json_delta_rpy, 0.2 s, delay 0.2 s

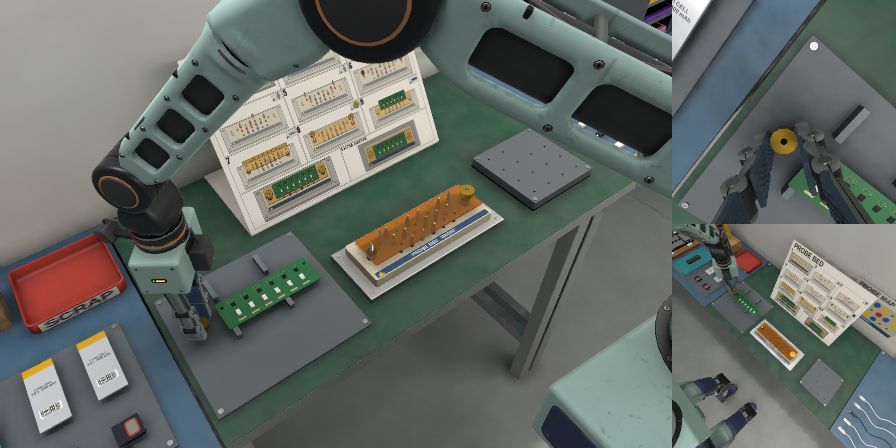R 493 381 33, 0 0 -100, 85 -53 0, 24. Base. Camera -8 411 690, 61 -32 -72, -51 -86 -5

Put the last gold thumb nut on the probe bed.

{"arm": {"position": {"x": -1.4, "y": -12.2, "z": 28.5}, "rotation": {"roll": 0.0, "pitch": 0.3, "yaw": 3.7}, "grip": 0.12}}
